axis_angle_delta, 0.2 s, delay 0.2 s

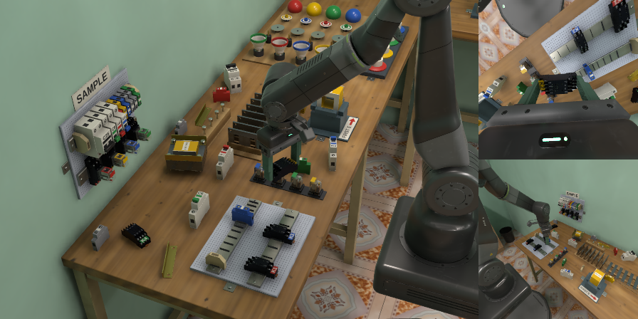R 426 2 146, 0 0 -100, 47 88 -1, 71. Base. Camera 62 1037 1058, 32 -71 -63, -92 -39 -3

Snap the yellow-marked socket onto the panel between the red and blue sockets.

position: -1.6 9.4 -0.2; rotation: 0.01 -0.01 -1.00 40.7; gripper: 6.1
base: 0.0 0.0 0.0
